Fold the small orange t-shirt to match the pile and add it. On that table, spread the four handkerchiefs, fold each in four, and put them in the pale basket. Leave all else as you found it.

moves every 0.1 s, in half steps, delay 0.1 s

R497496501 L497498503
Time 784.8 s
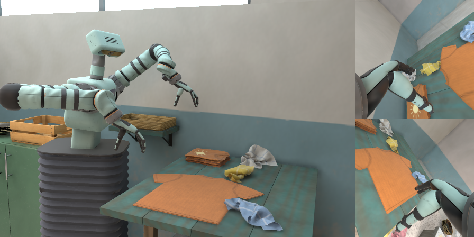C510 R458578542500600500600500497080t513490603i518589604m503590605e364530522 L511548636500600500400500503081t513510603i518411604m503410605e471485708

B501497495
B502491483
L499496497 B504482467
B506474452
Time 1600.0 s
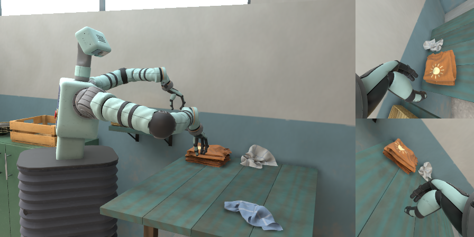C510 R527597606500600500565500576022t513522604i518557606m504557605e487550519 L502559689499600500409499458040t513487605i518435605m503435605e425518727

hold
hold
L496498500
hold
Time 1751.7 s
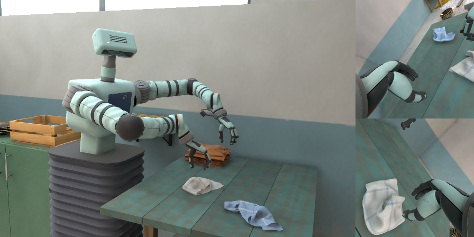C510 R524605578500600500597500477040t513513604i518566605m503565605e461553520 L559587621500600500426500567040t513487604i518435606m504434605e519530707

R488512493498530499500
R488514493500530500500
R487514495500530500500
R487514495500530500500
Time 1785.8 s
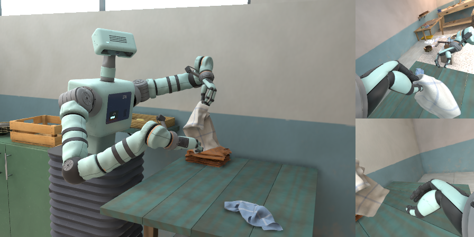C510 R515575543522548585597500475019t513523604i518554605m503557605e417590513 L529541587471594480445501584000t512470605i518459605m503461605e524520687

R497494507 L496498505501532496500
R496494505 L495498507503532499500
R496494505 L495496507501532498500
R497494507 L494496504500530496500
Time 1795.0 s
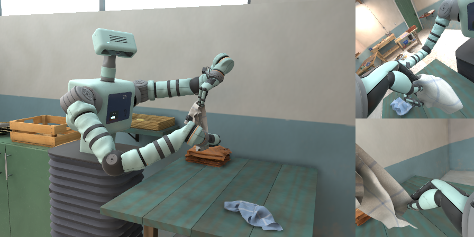C510 R535580580493548587600500508000t511533606i520541605m504543606e447587529 L526541592478597511544500590000t512470605i518459605m503461605e526526670

Rt502515496i497492497m500494498
hold
hold
Ri499491496
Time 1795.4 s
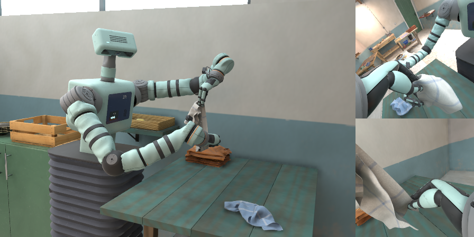C510 R535580580493548587600500508000t510533606i517542605m503543607e447587529 L526541592478597511544500590000t512470605i518459605m503461605e526527670

hold
hold
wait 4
R497492490496500499500 L499500504
R496486477492500499500 L499502508
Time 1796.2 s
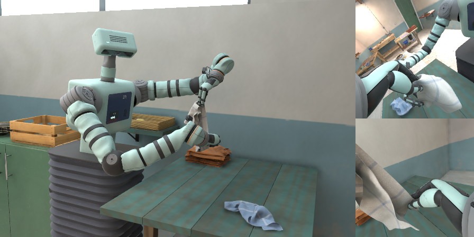C510 R535580580493548587600500508000t511534606i519542605m503543607e447587529 L526541592478597511544500590000t512470605i518459605m503461605e526527670

R493478467487500499500 L498504510
R493470458484500498500 L498506510
R493466458482500497500e505470476 L498506510
R490464464479500498500 L498506510
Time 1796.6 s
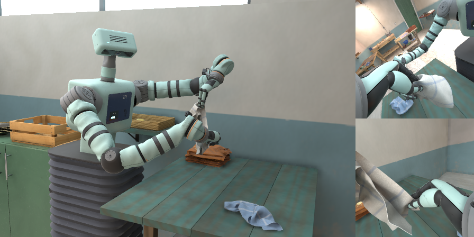C510 R534575571494558582600500508000t511534606i519542605m503543607e447581523 L526543594478597511544500590000t512470605i518459605m503461605e526528673

R488458465475500499500 L498508510
R487452467473500498500 L496508509
R486448469471500497500 L496506509
R487448473470500499500 L497508507
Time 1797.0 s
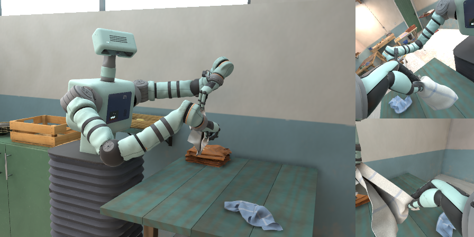C510 R532567563495572569600500507000t511534606i519542605m503543607e448570515 L526545596478597511544500590000t512470605i518459605m503461605e526530675

R489448479470500499500 L495508507
R491450486468500498500 L495506507
R492454493468500498500 L498504506
R495458496469500497500 L498504506
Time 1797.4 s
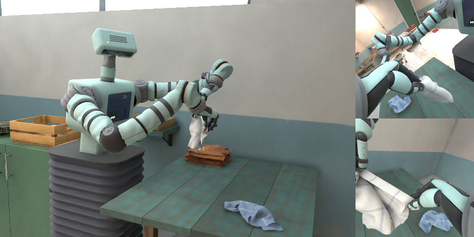C510 R530557558496587550600500507000t511534606i519542605m503543607e450557511 L526547597478597511544500590000t512469605i518459605m503460606e526531676

R496458499471500497500 L496504505
R496460500470500499500 L496502505
R495462502468500498500e520456508 L497502503
R495462502469500497500 L499504504
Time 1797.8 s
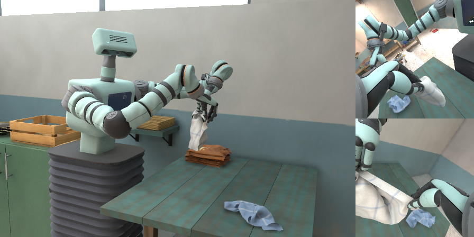C510 R529549557498596528600500507000t511534606i519542605m503543607e454546511 L525548597478597511544500590000t511469605i518459605m503459606e526532677

R497464503469500497500
R497466503469500497500 L499502504
R496474500475500499500i498490496
R496480500483500500500 L496500505
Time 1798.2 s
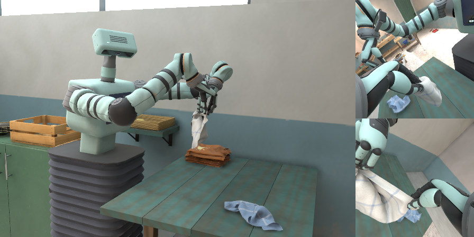C510 R529542558500600505600500507000t512534606i519543606m503543607e457536513 L525549597478597510544501590000t511469605i518459605m503458607e526533677

R496488499492502499500
hold
hold
hold
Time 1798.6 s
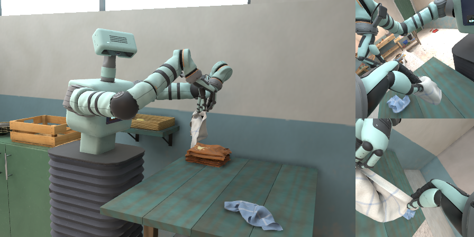C510 R528541558500600500600500506000t512533606i519543606m503542607e457534513 L525549597478597510544501590000t510469605i518459605m503457607e526533677

L499500504
hold
hold
hold
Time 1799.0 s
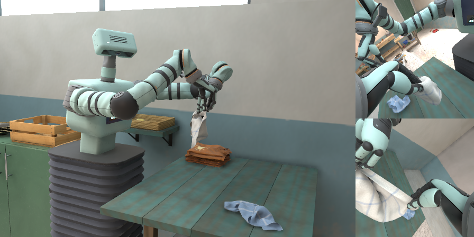C510 R528541558500600500600500506000t512533606i519543606m503542607e457534513 L525549597478597510544501590000t510469605i518459605m503457607e526533677

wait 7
Lt503490497i499506498m501505497
Lt503500499i500496501m501495499
Lt502510500i500486501m501488499
Lt502514500i500481500m501486499
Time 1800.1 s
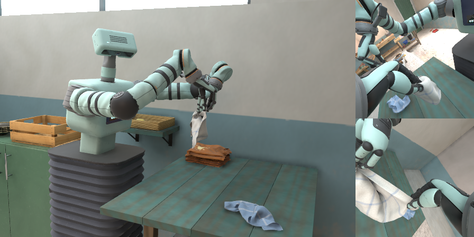C510 R528540557500600500600500506000t512533606i519543606m503542607e457534513 L525549597478597510544501590003t511469605i518456606m503453607e526533677

Lt501513500i500483499m500486499
Lt501507500i500490499
Lm500496500
Lt500501500i500500499
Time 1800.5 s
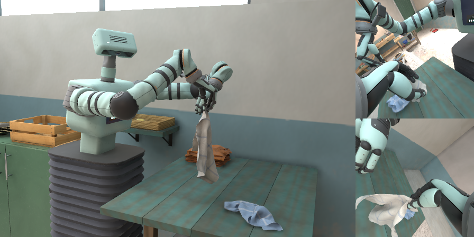C510 R528540557500600500600500506000t512533606i519543606m503543607e457534513 L525549598478597511544500590032t513483605i518438606m503438605e526533677

Li500501500
hold
hold
hold
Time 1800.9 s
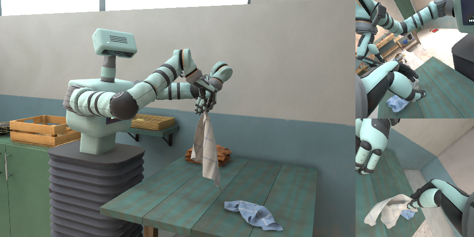C510 R528541557500600500600500506000t512533606i519543606m503543607e457534513 L525549597478597511544500590033t513483605i518439605m503438606e526533677

hold
hold
hold
hold
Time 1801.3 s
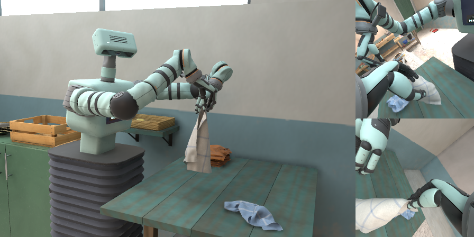C510 R528541557500600500600500506000t512533606i519543606m503543607e457534513 L525549597478597511544500590033t513483605i518439605m503438606e526533677

hold
hold
hold
hold
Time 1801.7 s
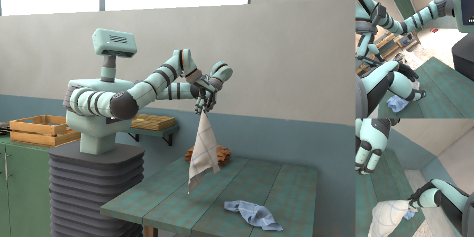C510 R528541557500600500600500506000t512533606i519543606m503543607e457534513 L525549597478597511544500590033t513483605i518439605m503438606e526533677

hold
hold
hold
hold
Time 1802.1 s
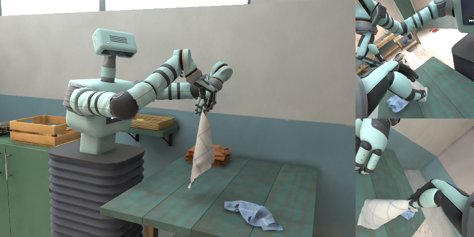C510 R528541557500600500600500506000t512533606i519543606m503543607e457534513 L525549597478597511544500590033t513483605i518439605m503438606e526533677

hold
hold
hold
R499496504 L502488505
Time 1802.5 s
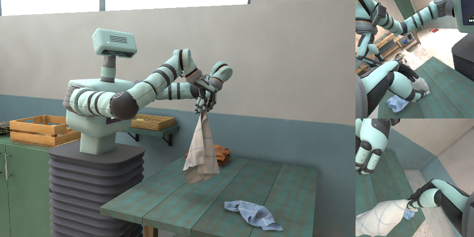C510 R528541557500600500600500506000t512533606i519543606m503543607e457534513 L525549597478597511544500590033t513483605i518439605m503438606e526533677

L506478511
R496494505 L509474514501498498500
R494494504 L512478518501496496500
R494494504 L515488517502486494500
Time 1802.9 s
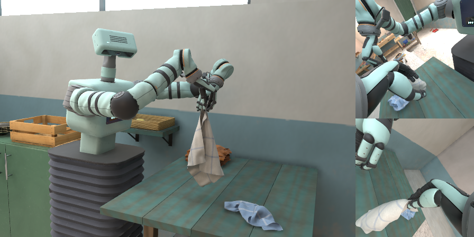C510 R528540558500600500600500506000t512533606i519543606m503543607e457534514 L528545600479597511543499590033t513483605i518439605m503438606e526530679

R494494504 L518498515505476491500
R494496504 L520504514507474488500
R494496504 L522506511505472487500
R492496503 L522510509505472487500
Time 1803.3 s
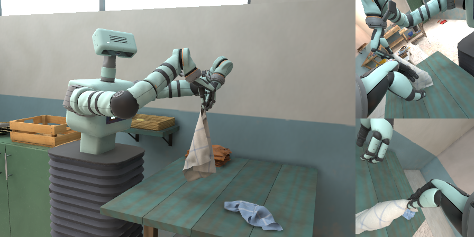C510 R528540559500600500600500506000t512533606i519543606m503543607e457533513 L533546603484598512527493596033t513483605i518439605m503438606e525528684

R492494503 L522512509507472488500
L522514509507472488500
R495496502 L519514505507474488500
R492496503 L518514503505474487500
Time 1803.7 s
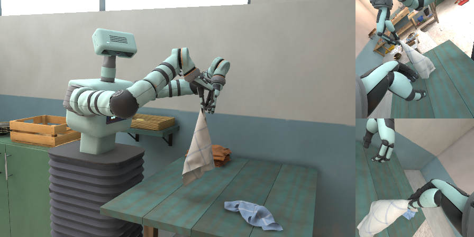C510 R527539559500600500600500506000t512533606i519543606m503543607e457533513 L538549605490599514504487599033t513483605i518439605m503438606e525527687

L516514502505472487500
R495496502 L511512500503474493500
R495496502 L510512497498478499500
R495498502 L509512499493480508500
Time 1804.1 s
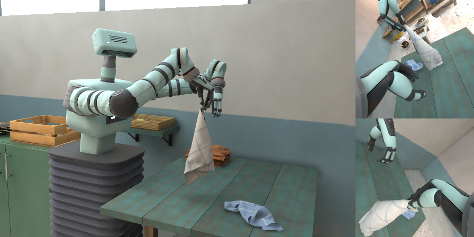C510 R526539560500600500600500506000t512533606i519543606m503543607e457533513 L542553605494599515483484597033t513483605i518439605m503438606e525527689

R495498502 L511510500487482516500
R495496502 L511510500484484519500
R495496502 L509512499483484521500
L509512499483484521500
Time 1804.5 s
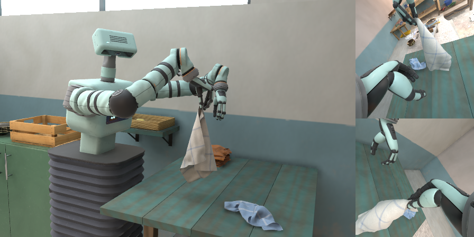C510 R525539560500600500600500506000t512533606i519543606m503543607e457532513 L545556604480598503472491595033t513483605i518439605m503438606e524532692

R495496502 L509512499484484519500
L509514499484482519500
R495498502 L509512499484482519500
R495498502 L507512498484484519500e495522513
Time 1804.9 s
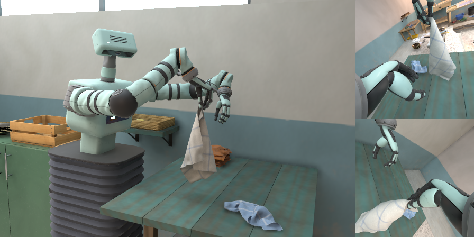C510 R525539560500600500600500506000t512533606i519543606m503543607e456532513 L547559603465593488460497592033t513483605i518439605m503438606e524537695

L507512498484484519500e495522513
R495496502 L506514500484484519500e496526511
L506514500483484521500
R497496503 L504512500483484521500
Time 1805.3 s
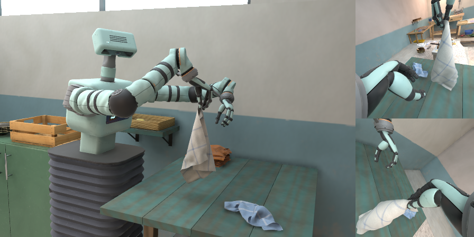C510 R525539561500600500600500506000t512533606i519543606m503543607e456532513 L548563602454584472449501586033t513483605i518439605m503438606e522542699

L503514499484484519500
R496498500 L504514500484484519500
L503514499484482519500
R496496500 L501514498484482519500
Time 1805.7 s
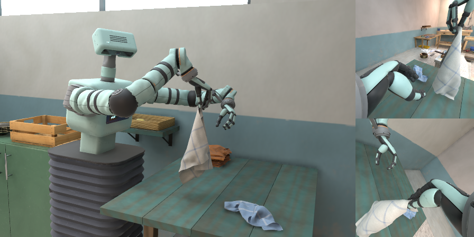C510 R524540561500600500600500506000t512533606i519543606m503543607e456532513 L550566602446571455438502579033t513483605i518439605m503438606e521549702

R495496502 L500514500484484519500
L500514500483484521500
L498514499484484519500
L498512499488488515500
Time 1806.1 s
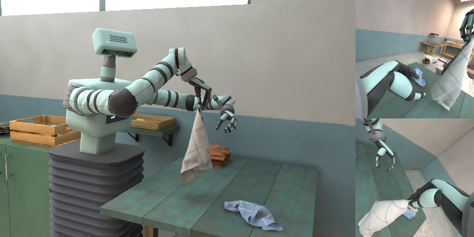C510 R524539561500600500600500506000t512533606i519543606m503543607e456532513 L550569601443556440428501570033t513483605i518439605m503438606e518555705

L498508499491492512500
L496502499495494507500
hold
hold
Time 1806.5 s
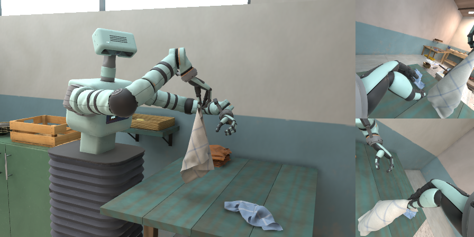C510 R524539561500600500600500506000t512533606i519543606m503543607e456532513 L550571601443548434424499565033t513483605i518439605m503438606e517557706

hold
hold
hold
R496496499
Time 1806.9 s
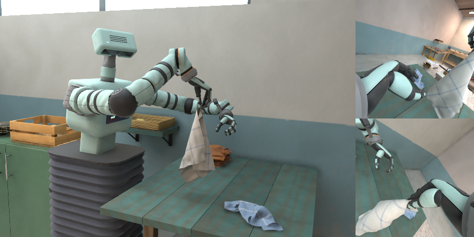C510 R524539561500600500600500506000t512533606i519543606m503543607e456532513 L550571601443548434424499565033t513483605i518439605m503438606e517557706

L496496499
hold
R496498500
hold
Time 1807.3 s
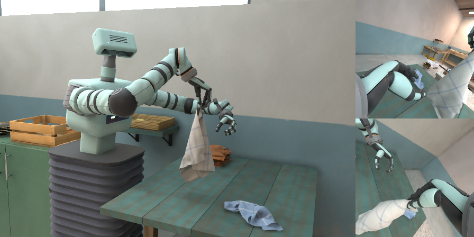C510 R524539561500600500600500506000t512533606i519543606m503543607e456532513 L550571601443548434424499565033t513483605i518439605m503438606e517557706

hold
hold
hold
hold
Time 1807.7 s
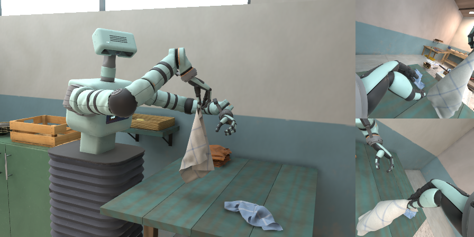C510 R524539561500600500600500506000t512533606i519543606m503543607e456532512 L550571601443548434424499565033t513483605i518439605m503438606e517557706

hold
hold
hold
hold
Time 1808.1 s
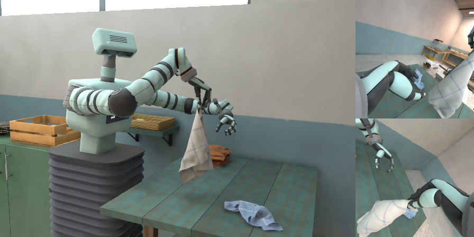C510 R524539561500600500600500506000t512533606i519543606m503543607e456532512 L550571601443548434424499565033t513483605i518439605m503438606e517557706

hold
hold
hold
hold
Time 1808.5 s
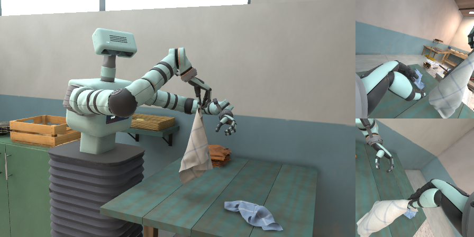C510 R524539561500600500600500506000t512533606i519543606m503543607e456532512 L550571601443548434424499565033t513483605i518439605m503438606e517557706

hold
hold
hold
hold
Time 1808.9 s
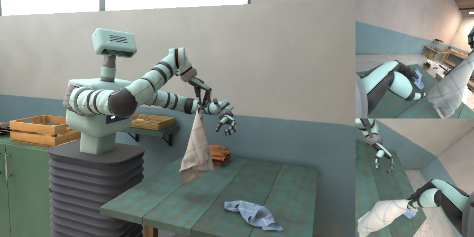C510 R524539561500600500600500506000t512533606i519543606m503543607e456532512 L550571601443548434424499565033t513483605i518439605m503438606e517557706

hold
hold
hold
hold
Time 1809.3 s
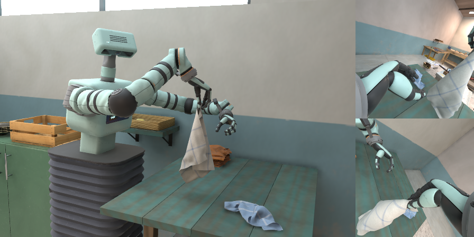C510 R524539561500600500600500506000t512533606i519543606m503543607e456532512 L550571601443548434424499565033t513483605i518439605m503438606e517557706

hold
hold
hold
hold
R498496499496494499500
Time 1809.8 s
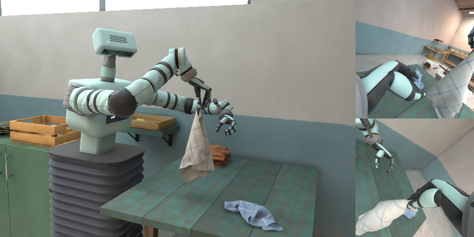C510 R524539561500600500600500506000t512533606i519543606m503543607e456532512 L550571601443548434424499565033t513483605i518439605m503438606e517557706

R498496499493488497500
R498496499487482495500
R498496499483476493500e508518507
R498496499483474493500
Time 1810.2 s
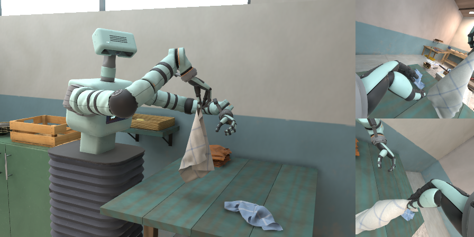C510 R524539561503600492598498517000t512533606i519543606m503543607e457534513 L550571601443548434424499565033t513483605i518439605m503438606e517557706

R498496499483474493500
R498496499483476493500
R498496499483476493500
R498498499483476493500
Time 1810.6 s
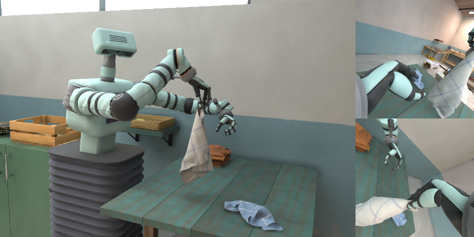C510 R525539560511598481593497536000t511533606i519542606m503543607e457536514 L550571601443548434424499565033t513483605i518439605m503438606e517557706

R498498499483476493500
R498496499483474493500
R498496499483474493500
R498498499484476492500e504524506
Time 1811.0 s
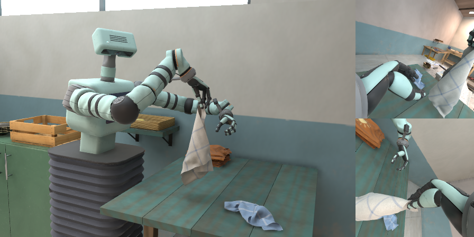C510 R525539560521594471584498555000t511533606i519542606m503543607e458539514 L550571601443548434424499565033t513483605i518439605m503438606e517557706

R498498499485476490500
R499496497486476486500
R497496497489476485500
R497498497489476485500
